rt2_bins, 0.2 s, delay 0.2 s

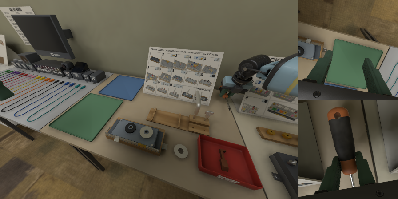R 655 -467 65, 29 -10 -95, -35 -94 -1, 26. L 403 301 305, 1 0 -100, 33 95 0, 54. Base. Camera 223 -5 420, 76 -4 -65, -5 -100 0

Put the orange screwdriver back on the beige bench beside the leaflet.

0 137 126 115 128 128 128 255 128 128 128 128 128 128 130 128 128 128
